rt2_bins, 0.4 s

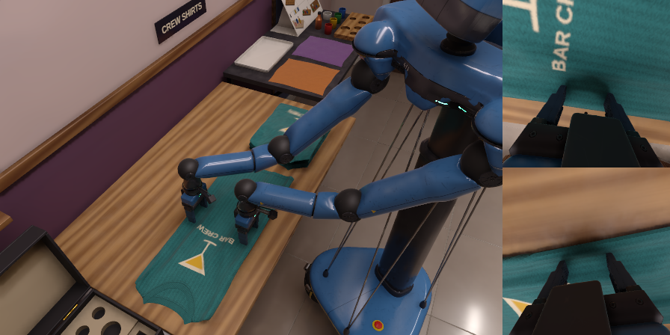R 656 -352 30, 0 0 -100, -80 -60 0, 70. L 526 -179 29, 0 0 -100, -80 -60 0, 70. Base. Camera 831 563 1144, -29 -65 -70, -90 43 -3

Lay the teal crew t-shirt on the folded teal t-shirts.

0 128 128 119 128 128 128 64 128 128 119 128 128 128 65 128 128 128
